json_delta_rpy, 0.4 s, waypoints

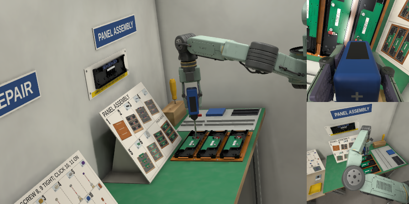R 652 172 173, 0 1 -100, 93 38 0, 41. Base. Camera -59 1842 694, 45 -85 -27, -89 -44 -13

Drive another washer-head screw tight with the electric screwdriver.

{"arm": {"position": {"x": -20.1, "y": -1.5, "z": 24.6}, "rotation": {"roll": -0.3, "pitch": 0.2, "yaw": -3.5}, "grip": 0.27}, "base": {"forward": 0.1, "left": 0.0, "turn_left": 0.0}}
